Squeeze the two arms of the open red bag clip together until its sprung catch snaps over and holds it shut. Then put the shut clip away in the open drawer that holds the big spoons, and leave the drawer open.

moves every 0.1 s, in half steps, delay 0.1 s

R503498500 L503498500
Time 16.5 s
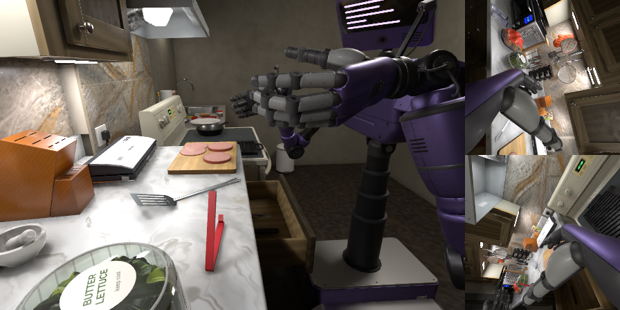C519 R525528546487487402406532508168t526482716i537682718m507683719r478684713l451681680e607632660 L526500397412483545548465581168t526518716i537318718m507317719r478316713l451319680e645611365

hold
L504498499i502500500m501500500r500518502l500504502
Li503500500m502500500r501572489l503539511
Li504500500m503500500r503602448l510593492
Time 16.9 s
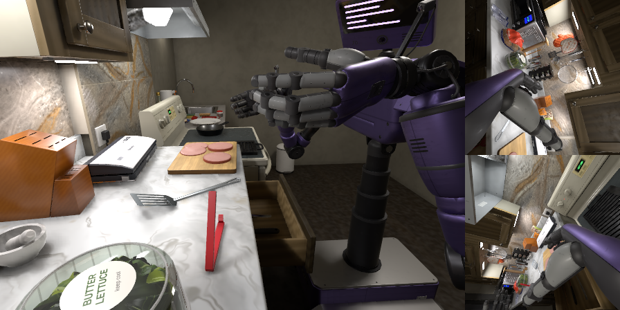C519 R524528546487487402406532508168t526482716i537682718m507683719r478684713l451681680e607632660 L526500397412483544548465581168t526518716i538318718m508317719r478330714l451324682e645611365

Lm503500500r504583408l513603443
Lr503535422l508562421
Lr501505461l502514441
Ll500499479
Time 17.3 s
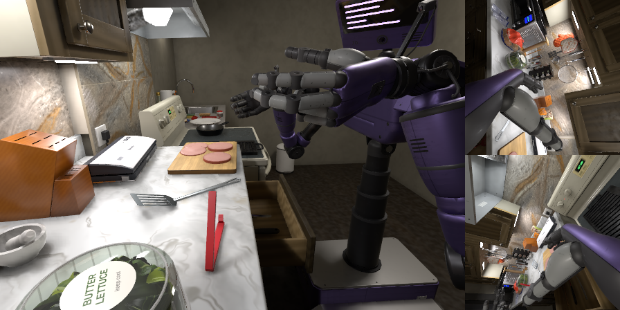C519 R524528546487487402406532508168t526482716i537682718m507683719r478684713l451681680e607632660 L526500397412483545548465581168t526519716i541318718m511317719r482430621l463435619e645611365

Lt500499500i500502501m500501500r501499497l501498491
L502500493498504497500t500491502i500512501m500509500
L501500484494510495500t500486502i500514501m500512500
L499502473488516491500t500487501i500511500m500512500
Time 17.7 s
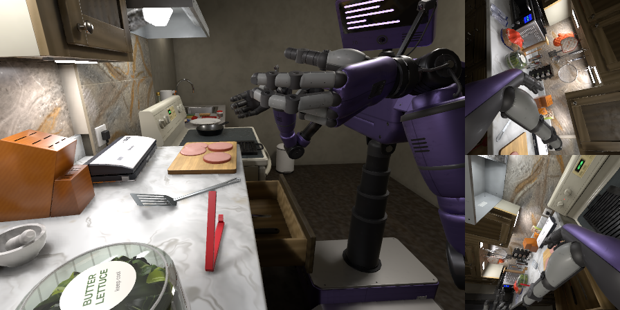C519 R524528546487487402406532508168t526482716i537682718m507683719r478684713l451681680e607632660 L526500397413485547549465580162t526514717i541328720m511323719r483429615l463432605e646610364

L498504464486522488500t500492500i500510499m500512500
L498504458483526488500i500511500m500512500
L499506456481526489500i500511500m500512500
L496508455480526490500t500496498i500512500m500512500
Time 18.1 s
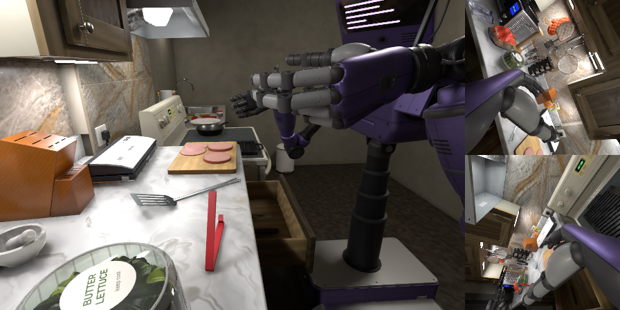C519 R524528546487487402406532508168t526482716i537682718m507683719r478684713l451681680e607632660 L525503390422499563560469574135t526502719i541342719m511339719r483429615l463432604e651605358

L494508456481526495500t500490500i500511500m500512500
L493510458482526499500t500488500i500511500m500512500
L490516457480524503500t500489500i500512500m500512500
L490518457479522509500t500489500i500512500m500512500
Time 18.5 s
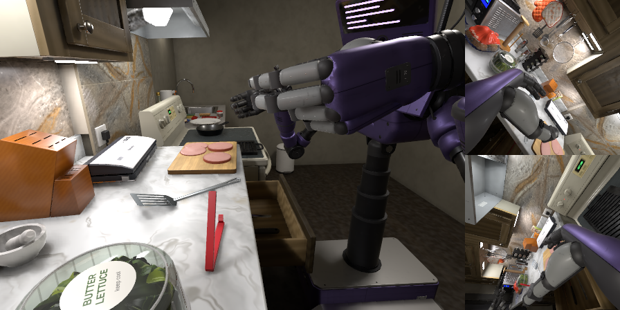C519 R525528546487487402406532508168t526482716i537682718m507683719r478684713l451681680e607632660 L525506382440512579575477562109t526491718i541357720m511355719r483429615l463432604e654598353

L490520460480520513500t500489500i500512500m500512500
L489522463479518516500t500489500i500512500m500512500
L488522464481516517500t500489500i500512500m500512500
L489522466480514520500t500489500i500512500m500512500
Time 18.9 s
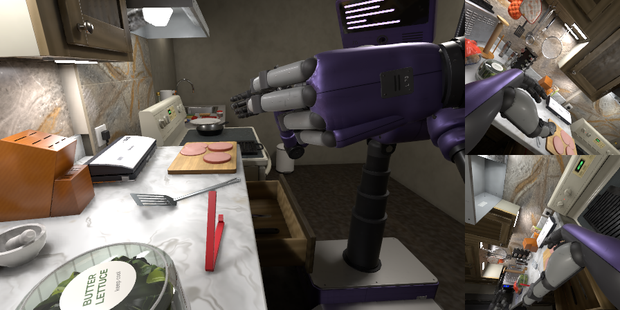C519 R524528546487487402406532508168t526482716i537682718m507683719r478684713l451681680e607632660 L523511374454522586588495548079t526477718i541373720m511371719r483429615l463432604e652596352

L488524469480512523500t500489500i500505500m500510500
L488524471479508526500t500489500i500505500m500505500
L489524473479506526500t500488500m500503500
L489524473479504526500t500488500
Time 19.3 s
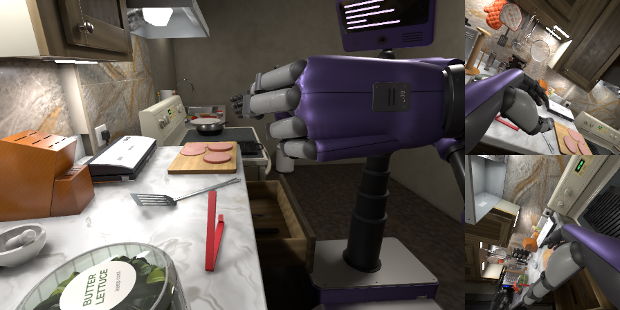C519 R524528546487487402406532508168t526482716i537682718m507683719r478684713l451681680e607632660 L520517367460529587591519536054t526463718i541383720m511383719r483429615l463432604e647598354

L488522474479504526500t500496499i500503499m500503499l500500499
L487524477479502526500t501488497i500507498m500507498r499500496l500499496
L489524479478500527500t500497500i500501500m500501500r499500500l501500500
L489522479477496525500t500490498i500503499m500503499r500500497l501500498
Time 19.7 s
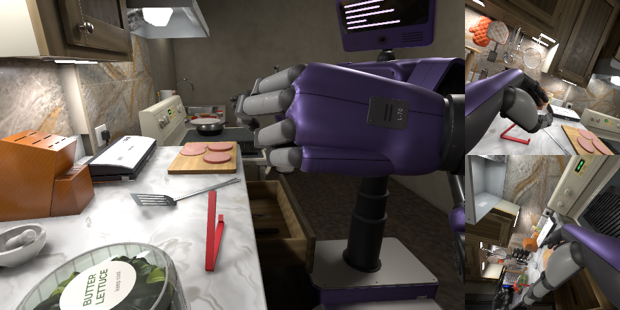C519 R524528546487487402406532508168t526482716i537682718m507683719r478684713l451681680e607632660 L517523361457535583586543526036t527450716i541389718m511388718r483429613l462431602e642601358

L489522479475494524500t499503501i500495501m500496501r500500503l501500502
L487522480474494522500r500500502l500500502
L487522480474492522500
L487522483475488519500
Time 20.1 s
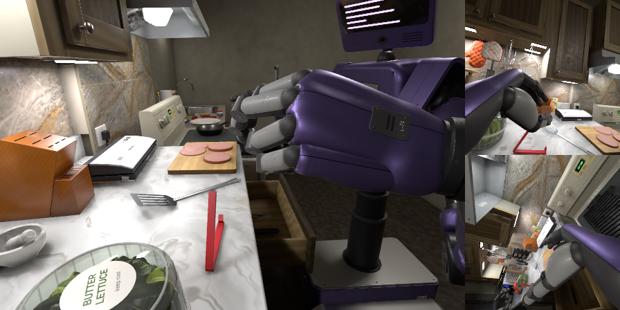C519 R524528546487487402406532508168t526482716i537682718m507683719r478684713l451681680e607632660 L513529355447543573576563518041t526451717i541384719m511385719r483430615l463432604e639605362

L487522483472486516500
L486520485471486515500
L485518487471484512500
L482518486472482509500
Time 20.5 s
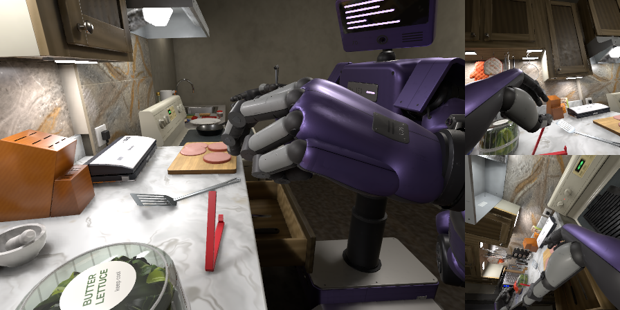C519 R524528546487487402406532508168t526482716i537682718m507683719r478684713l451681680e607632660 L508535350434550557566575510042t526452717i541384719m511384719r483429616l462432605e639609365

L481516489470482508500
L483516491471482505500
L483516491471480502500
L481514489470480500500
